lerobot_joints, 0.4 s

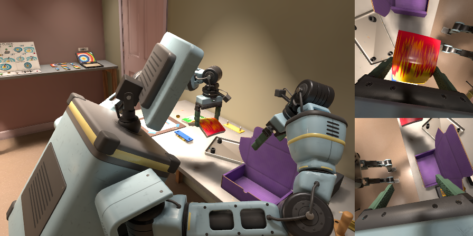R joints 131 43 -55 84 -66 109 -35, 520 -221 325, 0 47 -88, 100 1 1, 110. L joints 147 23 -92 79 -69 102 -32, 553 121 245, -1 1 -100, -100 -1 1, 100. Torso joints 319. Base. Camera -116 -642 700, 51 76 -40, 84 -54 5
{"right_j1.pos": 130.9, "right_j2.pos": 42.7, "right_j3.pos": -54.7, "right_j4.pos": 84.4, "right_j5.pos": -66.4, "right_j6.pos": 109.4, "right_j7.pos": -35.2, "right_grip.pos": 100, "left_j1.pos": 147.2, "left_j2.pos": 23.1, "left_j3.pos": -92.1, "left_j4.pos": 78.6, "left_j5.pos": -69.2, "left_j6.pos": 102.0, "left_j7.pos": -32.3, "left_grip.pos": 91, "t1.pos": 318.7, "forward.pos": 0.0, "left.pos": 0.0, "turn_left.pos": 0.0}

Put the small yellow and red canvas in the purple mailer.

{"right_j1.pos": 130.9, "right_j2.pos": 42.7, "right_j3.pos": -54.7, "right_j4.pos": 84.4, "right_j5.pos": -66.4, "right_j6.pos": 109.3, "right_j7.pos": -35.2, "right_grip.pos": 100, "left_j1.pos": 147.2, "left_j2.pos": 23.1, "left_j3.pos": -92.1, "left_j4.pos": 78.5, "left_j5.pos": -69.2, "left_j6.pos": 102.1, "left_j7.pos": -32.3, "left_grip.pos": 86, "t1.pos": 318.7, "forward.pos": 9.2, "left.pos": -48.6, "turn_left.pos": 1.8}
